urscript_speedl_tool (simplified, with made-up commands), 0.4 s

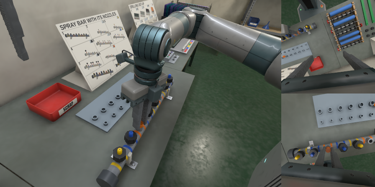R 37 386 345, 0 100 0, 71 0 71, 21. L -259 152 238, 0 100 0, -63 0 -78, 128. Base. Camera 470, 6 61 79, 99 -10 0

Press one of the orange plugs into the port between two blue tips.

right: speedl(in_tool([0.000, 0.000, -0.001, 0.00, 0.00, 0.00]), a=5)
right: rq_move(187)
left: speedl(in_tool([0.001, 0.000, 0.000, 0.00, 0.00, 0.00]), a=5)
left: rq_move(0)
set_base([0.000, 0.000, 0.000])
